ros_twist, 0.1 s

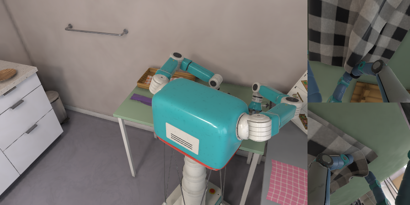R 428 -139 22, -48 -12 -87, -85 -17 50, 30, tips 0 -21 122, 96 0 108, 0 22 123, -96 0 108. L 390 114 38, 0 0 -100, -22 -98 0, 0, tips 0 -5 113, 99 0 106, 0 -17 119, -96 0 108. Base. Camera -736 -462 1095, 55 56 -62, 66 -75 -9

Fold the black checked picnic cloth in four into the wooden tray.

right_twist: {linear: {x: -0.024, y: -0.012, z: 0.007}, angular: {x: 0.07, y: -0.14, z: 0.05}}
right_gripper: {position: 0.035}
right_thumb: {thumb_x: 0.000, thumb_y: -0.012, thumb_z: 0.006}
right_index: {index_x: 0.000, index_y: 0.000, index_z: 0.000}
right_middle: {middle_x: 0.000, middle_y: 0.000, middle_z: 0.000}
right_ring: {ring_x: 0.000, ring_y: 0.000, ring_z: 0.000}
left_twist: {linear: {x: 0.000, y: 0.000, z: 0.000}, angular: {x: 0.00, y: 0.00, z: 0.00}}
left_gripper: {position: 0.000}
left_thumb: {thumb_x: 0.000, thumb_y: 0.000, thumb_z: 0.000}
left_index: {index_x: 0.000, index_y: 0.000, index_z: 0.000}
left_middle: {middle_x: 0.000, middle_y: 0.000, middle_z: 0.000}
left_ring: {ring_x: 0.000, ring_y: 0.000, ring_z: 0.000}
cmd_vel: {linear: {x: 0.000, y: 0.000}, angular: {z: 0.00}}
